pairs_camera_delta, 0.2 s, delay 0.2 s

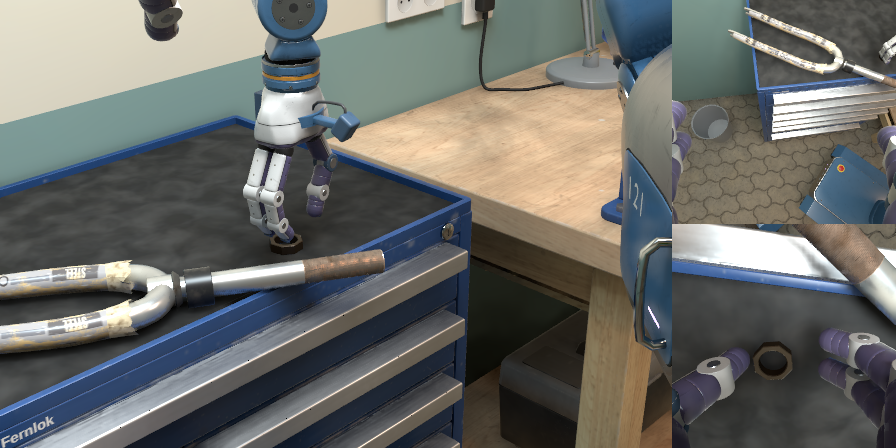R -43 -10 1112, 2 91 42, -58 35 -73, 47, tips 0 -33 145, 12 32 146, -12 32 146. L -160 -94 536, -33 43 84, 84 -28 47, 126, tips 0 75 145, 12 -74 147, -12 -74 147. Camera 1474, -2 -91 -42

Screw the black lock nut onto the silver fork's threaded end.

R: position x=-4 y=+0 z=+8 rotation rx=+0.0 ry=-0.3 rz=-0.1 grip=-1 thumb thumb_x=+0 thumb_y=+0 thumb_z=+0 index index_x=+0 index_y=+0 index_z=+0 middle middle_x=+0 middle_y=+0 middle_z=+0 | L: position x=+0 y=+0 z=+0
